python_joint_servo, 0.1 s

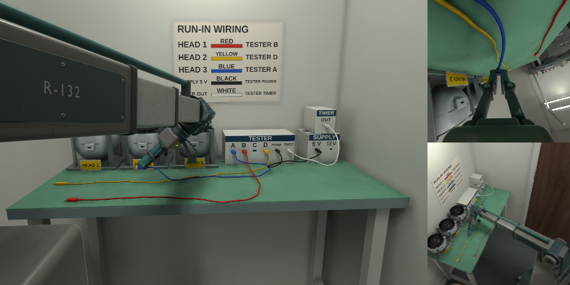R joints 17 81 159 159 46 -98 -86, 781 -59 63, -1 75 -66, -93 24 29, 7. Torso joints 591. Base. Camera -69 -225 313, 97 -5 -22, -5 -100 -1
arm.servo_j([0.304, 1.419, 0.159, 0.159, 0.801, -1.707, -1.502])
arm.gripper.move(0.007)
torso.move(0.591)
base.move(0.000, 0.000, 0.000)

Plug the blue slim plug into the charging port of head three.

arm.servo_j([0.336, 1.417, 0.165, 0.165, 0.847, -1.723, -1.315])
arm.gripper.move(0.000)
